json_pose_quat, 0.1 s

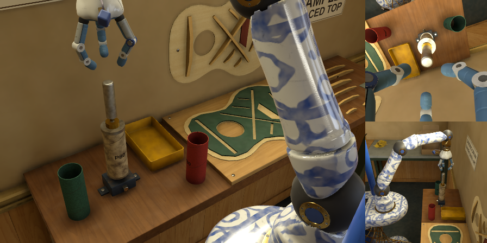R 524 146 368, -1 0 -100, 77 64 -1, 50, tips 0 -33 146, 28 16 146, -28 16 146. Base. Camera -116 426 706, 64 -49 -59, -59 -81 2
{"arm": {"position": [0.524, 0.146, 0.368], "rotation": [0.003, -0.425, -0.905, 0.002], "gripper": 0.050, "thumb": [0.000, -0.033, 0.146], "index": [0.028, 0.016, 0.146], "middle": [-0.028, 0.016, 0.146]}, "base": [0.000, 0.000, 0.000]}

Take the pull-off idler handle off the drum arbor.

{"arm": {"position": [0.519, 0.150, 0.339], "rotation": [0.002, -0.425, -0.905, 0.001], "gripper": 0.028, "thumb": [0.000, -0.021, 0.146], "index": [0.018, 0.010, 0.146], "middle": [-0.018, 0.010, 0.146]}}
